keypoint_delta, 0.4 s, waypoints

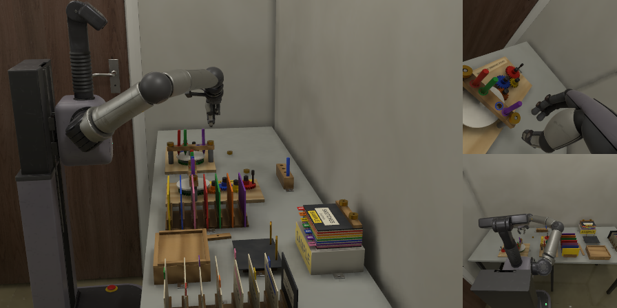R -76 486 1907, 0 100 0, -1 0 100, 25, tips 13 21 105, 20 58 105, 6 59 105, -8 34 53. Base. Camera 655, 0 30 95, 100 1 0

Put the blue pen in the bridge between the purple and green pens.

R633516390478500500524500498t500500500i500500500m500500500r500500502
